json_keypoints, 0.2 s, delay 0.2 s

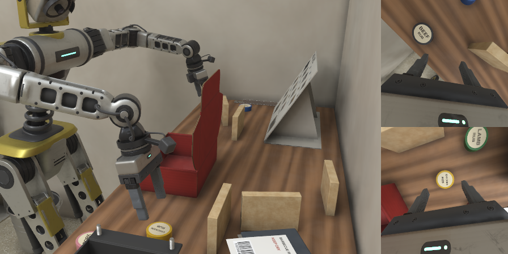R 551 -354 80, 24 0 -97, 0 -100 0, 80. L 386 525 74, 23 16 -96, 64 -77 2, 77. Base. Camera 869 -1007 515, -31 89 -34, 94 33 0
{"right": {"points": [521.8, -354.2, 196.3, 550.7, -303.9, 80.1, 551.2, -403.6, 79.8]}, "left": {"points": [358.3, 505.9, 189.0, 416.6, 488.1, 74.9, 355.0, 562.4, 72.7]}, "base": [0.0, 0.0, 0.000]}

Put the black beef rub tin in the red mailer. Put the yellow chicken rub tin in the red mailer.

{"right": {"points": [521.7, -354.1, 196.0, 550.7, -303.8, 79.7, 551.1, -403.6, 79.5]}, "left": {"points": [349.0, 578.8, 182.8, 406.1, 565.0, 66.9, 335.6, 635.3, 66.5]}, "base": [-0.1, 0.1, 0.000]}
